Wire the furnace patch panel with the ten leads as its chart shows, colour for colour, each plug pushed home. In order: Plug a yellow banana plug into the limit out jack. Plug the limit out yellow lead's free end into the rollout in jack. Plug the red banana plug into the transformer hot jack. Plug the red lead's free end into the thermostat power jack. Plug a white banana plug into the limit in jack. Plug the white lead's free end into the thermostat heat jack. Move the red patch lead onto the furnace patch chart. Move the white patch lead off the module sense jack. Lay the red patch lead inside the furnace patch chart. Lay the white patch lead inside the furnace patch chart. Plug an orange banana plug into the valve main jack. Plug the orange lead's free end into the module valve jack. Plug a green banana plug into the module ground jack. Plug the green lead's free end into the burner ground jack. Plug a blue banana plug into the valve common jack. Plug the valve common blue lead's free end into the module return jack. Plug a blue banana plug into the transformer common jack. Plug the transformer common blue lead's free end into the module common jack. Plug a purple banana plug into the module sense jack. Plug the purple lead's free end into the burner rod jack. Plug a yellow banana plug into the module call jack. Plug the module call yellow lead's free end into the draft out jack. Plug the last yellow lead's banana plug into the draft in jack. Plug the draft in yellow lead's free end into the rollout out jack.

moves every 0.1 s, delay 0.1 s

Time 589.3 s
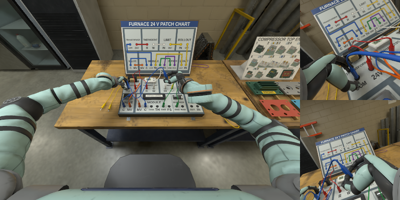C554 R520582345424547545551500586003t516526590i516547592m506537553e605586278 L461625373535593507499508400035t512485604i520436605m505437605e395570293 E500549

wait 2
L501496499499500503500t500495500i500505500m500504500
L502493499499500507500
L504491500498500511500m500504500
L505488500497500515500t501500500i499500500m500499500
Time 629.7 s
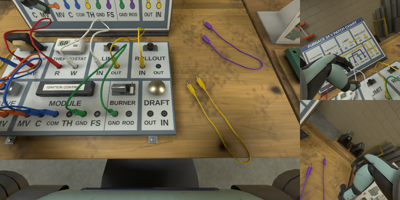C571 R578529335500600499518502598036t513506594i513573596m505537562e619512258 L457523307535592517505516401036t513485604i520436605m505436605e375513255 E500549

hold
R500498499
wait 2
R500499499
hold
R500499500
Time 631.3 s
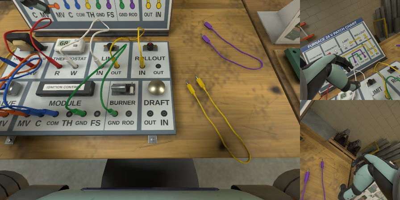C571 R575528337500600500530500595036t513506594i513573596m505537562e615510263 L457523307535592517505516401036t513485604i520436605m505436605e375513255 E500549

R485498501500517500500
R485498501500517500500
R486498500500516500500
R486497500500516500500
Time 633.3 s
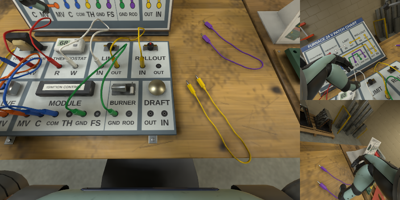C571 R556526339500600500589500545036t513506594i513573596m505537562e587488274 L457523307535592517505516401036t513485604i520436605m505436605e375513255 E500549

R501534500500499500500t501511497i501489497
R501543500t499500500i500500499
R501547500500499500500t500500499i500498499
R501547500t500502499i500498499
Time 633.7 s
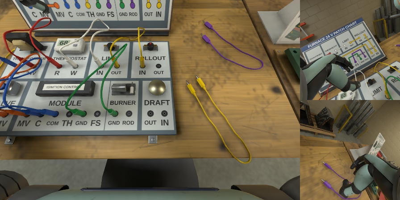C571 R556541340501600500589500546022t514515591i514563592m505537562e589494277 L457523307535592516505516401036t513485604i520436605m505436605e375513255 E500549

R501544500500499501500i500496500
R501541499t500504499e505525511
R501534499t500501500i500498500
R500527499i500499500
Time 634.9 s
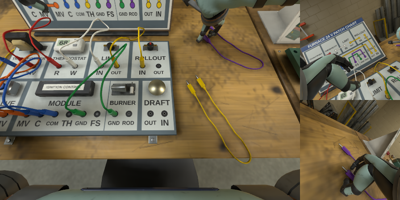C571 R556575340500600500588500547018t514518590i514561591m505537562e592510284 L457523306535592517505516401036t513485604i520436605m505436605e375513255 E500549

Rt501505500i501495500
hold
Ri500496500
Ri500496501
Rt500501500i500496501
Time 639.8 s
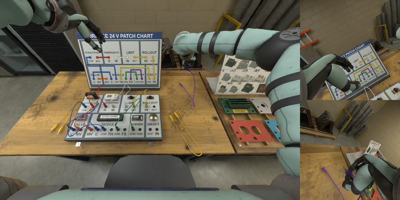C553 R556592377500600500588500547003t515527590i516548592m505538553e579528306 L457540343536592517505516401036t513485604i520436605m505436605e380525278 E500549

R501497498500500500500 L501497497
hold
hold
R501496499499498500500 L501503499
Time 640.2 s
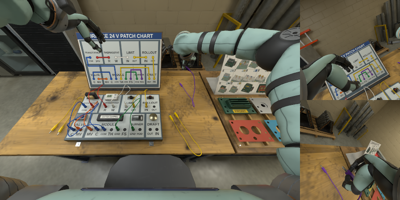C553 R556592377500600500588500547003t515527590i516548592m505538553e579528307 L457539343536592517505516401036t513485604i520436605m505436605e380525279 E500549

R501493499498496499500 L502510499
R500489500498492497500 L503520498
R500486500497489496500 L505530497
R500483500495486496500 L505538497
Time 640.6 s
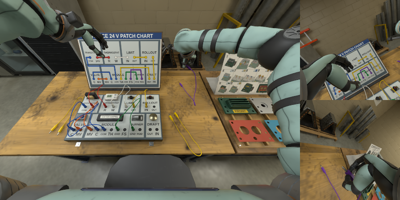C553 R557589377503600497583499556003t515527590i516548592m505538553e579527306 L458547343536592517505516401036t513485604i520436605m505436605e379527278 E500549

R500481500494484495500 L506543497
R500481500495483495500 L506545498
R500480500495483495500 L506545498
R500480500495484494500 L506545497
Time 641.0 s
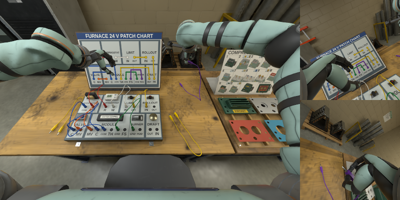C553 R557581377512599490567499574003t515527590i516548592m505538553e581525305 L461567342536592517505516401036t513485604i520436605m505436605e378536280 E500549

R500481500495484494500 L506544497
R500481500496483493500 L506540497
R501481500497483493500 L505534498
R500481499498484493500 L503523498
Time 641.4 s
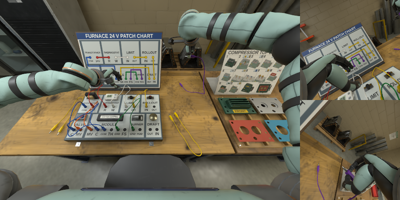C553 R557573378525596488545499589003t515527590i516548592m505538553e582522304 L463586341536592516505516401036t513485604i520436605m505436605e379548282 E500549

R500481499498483493500 L502513498
R500481499497483493500 L502505498
R500481499498484493500
R500481499499484493500
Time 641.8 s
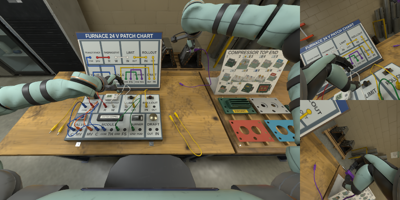C553 R557565378538592493520499598003t515527590i516548592m505538553e585520302 L464592341536592517505516401036t513485604i520436605m505436605e380553283 E500549

R500481499499483492500 L500498499
R500481499500483492500
R500481498501483493500
R501482498501484493500
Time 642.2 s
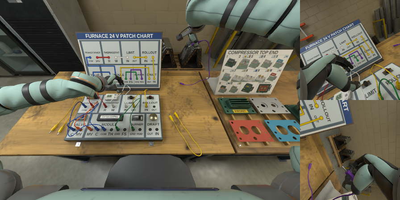C553 R557557379550587504494499600003t515527590i516548592m505538553e588518300 L463592341536592517505516401036t513485604i520436605m505436605e380553282 E500549

R501482498502484492500
R501482498502483492500
R501481499502483493500
R501481499503484493500
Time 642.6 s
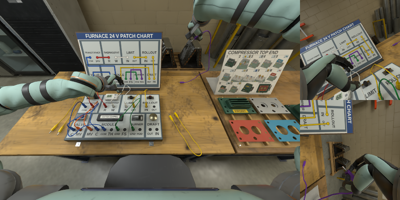C553 R557549379557580520468499595003t515527590i516548592m505538553e593516297 L463592341536592517505516401036t513485604i520436605m505436605e380553282 E500549

R501481498503484493500
R501482498504483494500
R501482498505483494500e512498491
R502482498505483494500
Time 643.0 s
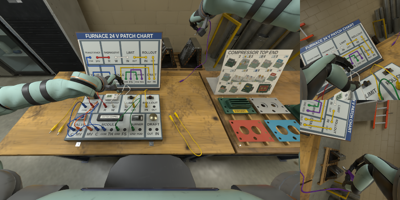C553 R558542380557572539445499583003t515527590i516548592m505538553e598516293 L463592341536592517505516401036t513485604i520436605m505436605e380553282 E500549

R502481498505484494500
R502482498505484495500
R502482498505483495500
R502482498506483495500
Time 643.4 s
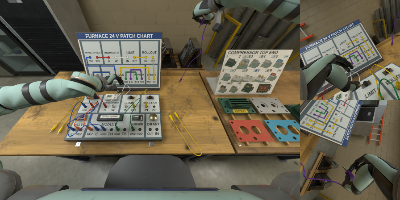C553 R558534380551564558425499566003t515527590i516548592m505538553e604516289 L463592341536592517505516401036t513485604i520436605m505436605e380553283 E500549

R502482498507483496500
R503481499507483497500
R502482498507483497500
R499482495506483497500
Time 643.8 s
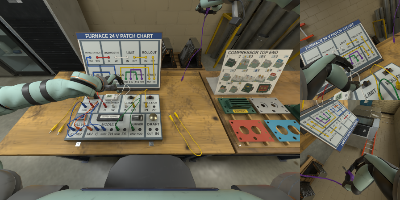C553 R558526380537554576410499544003t515527590i516548592m505538553e609517285 L463592341536592517505516401036t513485604i520436605m505436605e379553283 E500549

R495482492505483497500
R487481487504482498500
R480481481503482499500
R476481477501482500500
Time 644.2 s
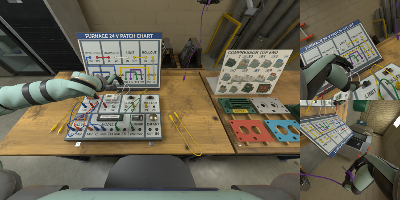C553 R553518377516547587402500519003t515527590i516548592m505538553e612518282 L463592341536592517505516401036t513485604i520436605m505436605e379553283 E500549

R473481474500481500500t502507497i501493496
R471482473500481500500
R471482474500481500500
R471481474500481500500e491496508
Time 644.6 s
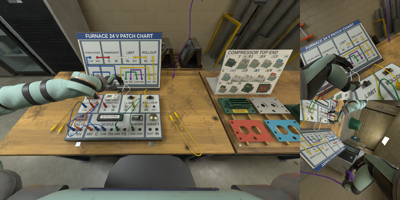C553 R540510366492546588400500491003t516527590i516547591m505538553e611518282 L463592342536592517505516401036t513485604i520436605m505436605e379553283 E500549

R470481473499481500500
R470482473499481500500
R472483475500482500500
R483489485500489500500
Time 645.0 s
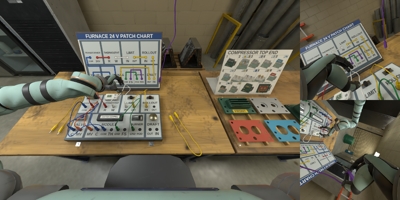C553 R527502355467547582407500463003t516527591i516547591m505538553e608517286 L463592342536592517505516401036t513485604i520436605m505436605e379553283 E500549

hold
R500498498
R501499498
hold
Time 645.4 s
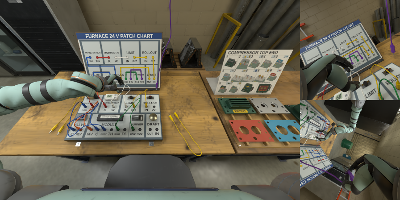C553 R524500353462547580410500457003t516527591i516547591m505538553e605516288 L463592342536592517505516401036t513485604i520436605m505436605e380553283 E500549

hold
R490493491500494500500
R482488484500488500500
R484489486500490500500
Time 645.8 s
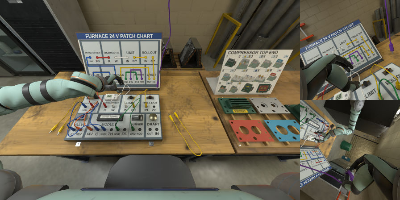C553 R520499350457547577413500451003t516527591i516547591m505538553e604516289 L463592342536592517505516401036t513485604i520436605m505436605e379553283 E500549

R490493490500494500500
R496496494500497500500
hold
hold
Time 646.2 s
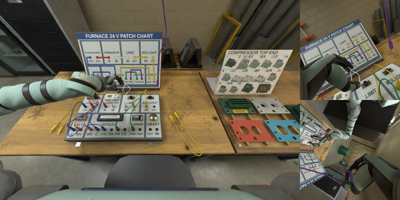C553 R517497347451547573417500444003t516527591i516547591m505538553e601515291 L463592342536592517505516401036t513485604i520436605m505436605e380553283 E500549

hold
hold
hold
hold
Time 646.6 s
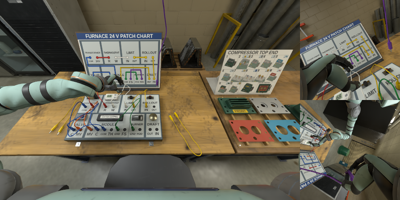C553 R517497347451547573417500444003t516527591i516547591m505538553e601515291 L463592342536592517505516401036t513485604i520436605m505436605e379553283 E500549

hold
hold
hold
hold
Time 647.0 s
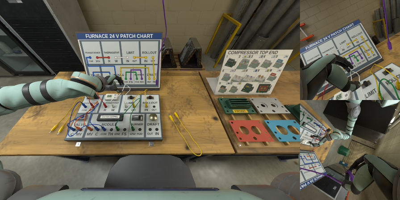C553 R517497347451547573417500444003t516527591i516547591m505538553e601516291 L463592342536592517505516401036t513485604i520436605m505436605e379553283 E500549

hold
hold
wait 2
Rt500508497i501494498
hold
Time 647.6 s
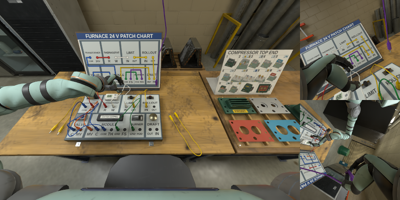C553 R517497347451547573417500444003t516527591i516547591m505538553e601516291 L463592342536592517505516401036t513485604i520436605m505436605e380553283 E500549

L501499499t500499500i500501500m500501500
L508500502t500496500
L517501507t500499500
L528502512t500496500i500501500m500502500
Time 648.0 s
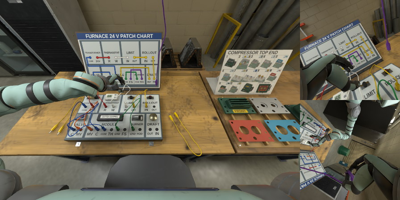C553 R517497347451547573417500444003t515527591i516547592m505538553e601516291 L466593343536592517505516401034t513483604i520437605m505437605e381554284 E500549

L537504516t500501500m500501500
L542504518e537512531
L543504517501500501500
L543504517
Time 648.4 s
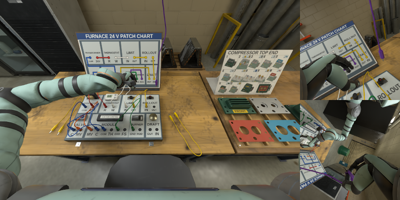C553 R517497347451547573417500444003t515527591i516547592m505538553e601516291 L482595350535592516505515401033t513483604i520437605m505438605e394560296 E500549

L542504517t500499500i500501500m500501500
L537503514t500498500i500501500
L532502510t500493499i500503500m500503499
L526500505t500498500i500502500m500501500
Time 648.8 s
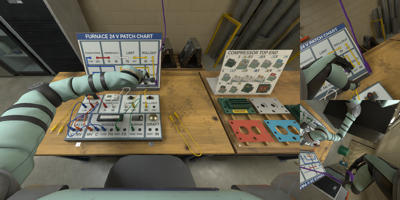C553 R517497347451547573417500444003t515527591i516547592m505538553e601516291 L500598357534592516505516401031t513483604i520438605m505439605e412564305 E500549

L521498501t500495500i500502500m500502500e520500507
L516498499t500502501i500500501m500500501e515499505
L511499498e510500503
L506498499
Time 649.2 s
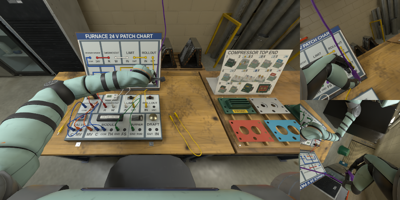C553 R517497347451547573417500444003t515527591i516547592m505538553e601516291 L509598358535592517505516401027t513480604i520440606m505440605e421565308 E500549

hold
hold
Lt500497500i500504500m500502500
Lt500494500i500507500m500505500
Li500508500m500505500
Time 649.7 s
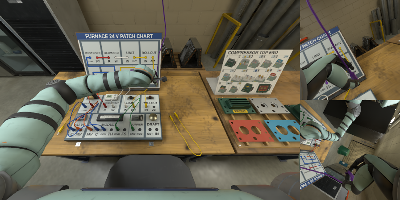C553 R517497347451547573417500444003t515527591i516547592m505538553e601516291 L510598358535592517505516401028t513481605i520440606m505440605e423564309 E500549

Lt500494500i500508500m500505500
Lt500495500i500508499m500506500
Lt500495500i500508499m500505500
Lt500495500i500507500m500506500
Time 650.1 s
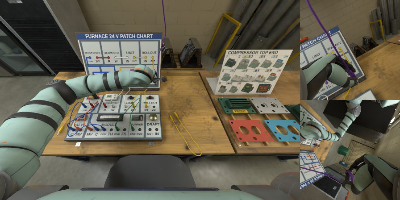C553 R517497347451547573417500444003t515527591i516548592m505538553e601516291 L510598358535592517505516401013t513474605i520450606m505447606e423565309 E500549

Lt500494500i500506500m500506500
Lt500498499i500504499m500502499
Lt500493497i499503498m500503498
Lt501486494i498505497m500505496
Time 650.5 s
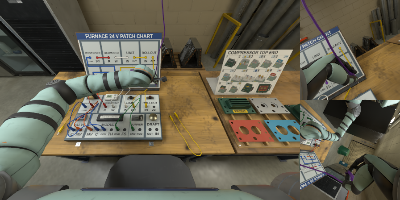C553 R517497347451547573417500444003t515527591i516548592m505538553e601516291 L510598358535592517505516401005t513472606i520456606m505451606e423565309 E500549

Lt502482494i499503498m500506497
Lt502486496i500500499m500504498
Lt502487496i500499499
Li500499499m499506497
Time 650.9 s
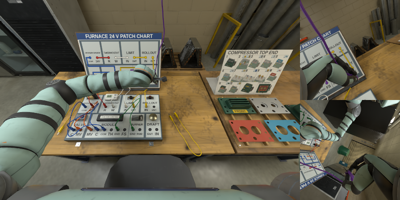C553 R517497347451547573417500444003t515527591i516548592m505538553e601516291 L510598358535592517505516401002t512470604i519460605m506451605e423565309 E500549

Li500499499
hold
hold
hold
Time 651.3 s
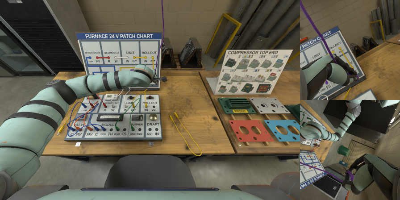C553 R517497347451547573417500444003t515527591i516548592m505538553e601516291 L510598358535592517505516401001t513469604i519460605m505450605e423565309 E500549

Lt500488496i500501499m500509497
L498498499
Lt500487495
Lm500509496
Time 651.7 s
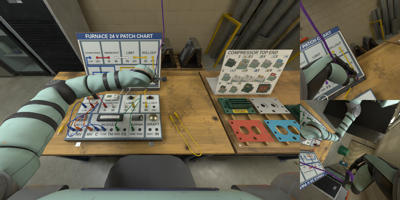C553 R517497347451547573417500444003t515527591i516548592m505538553e601516291 L510597358535592517505516401001t513469604i519460605m505451606e423564309 E500549

Lt500486495m500510495
Lt500487495i499503498
hold
Li499503498
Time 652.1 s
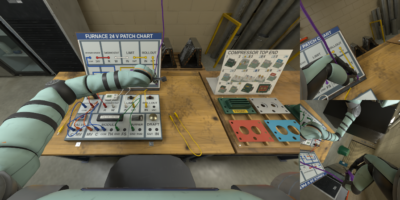C553 R517497347451547573417500444003t515527591i516548592m505538553e601516291 L510597358535592517505516401000t513468604i519461604m505450606e423564309 E500549

Lt501486495
Lt501485495
hold
Li499502498 B497500500
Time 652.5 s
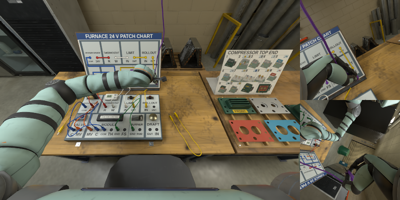C553 R517497347451547573417500444003t515527591i516548592m505538553e601516291 L510597358535592517505516401000t513469604i519462604m506451606e423564309 E500549

Lt502484494 B487499500
Li499503498 B475499500
Li499503498 B464499500
B454498500
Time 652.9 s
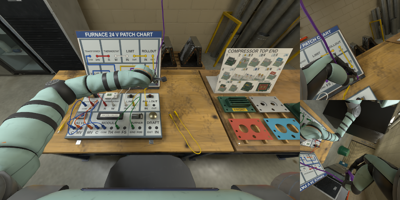C553 R517497346451548573417499444003t515527591i516548592m505538553e601515287 L510598356535592516505516401000t513469604i519462604m506451606e422564306 E500549

B446498500
B440498500
B438498500
B438497500
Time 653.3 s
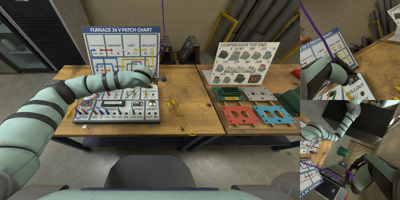C553 R517496346451547573417500444003t515527591i516548592m505538553e601515290 L510597357535592517505517401000t513469604i518462604m506451606e422564309 E500549

R499499501 B441497500
B445498501
B453499501
B463499500
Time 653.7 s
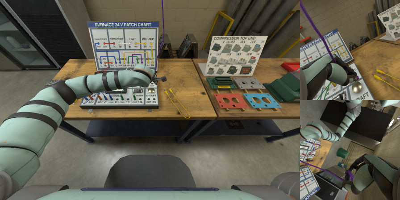C553 R517497347451547573417500444003t515527591i516548592m505538553e601516292 L510597358535592517505517401000t513469604i518462604m506451606e422565310 E500549

B474499500
B486499500
hold
hold
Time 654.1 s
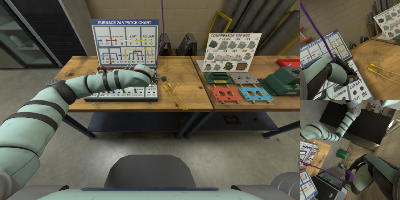C553 R517496348451547573417500444003t515527591i516548592m505538553e601516293 L510597359535592517505517402000t513469604i518462604m506451606e423565311 E500549

hold
hold
hold
hold
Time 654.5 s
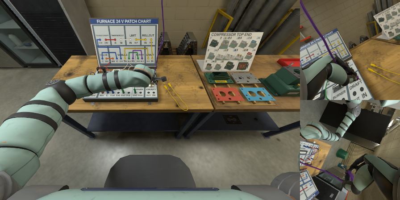C553 R517497347451547573417500444003t515527591i516548592m505538553e601515290 L510598358535592517505516401000t513469604i518462604m506451606e423564308 E500549

hold
Lt503484494m499511495
hold
hold
